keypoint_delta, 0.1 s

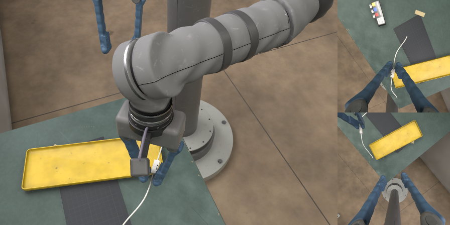R -104 471 546, -5 96 -27, -99 0 17, 46. L -32 552 286, -3 99 -9, -96 0 28, 9. Camera 1505, 0 79 61, 100 0 0

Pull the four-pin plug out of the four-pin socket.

R527515472481487467516488460 L499492517513500500498500511
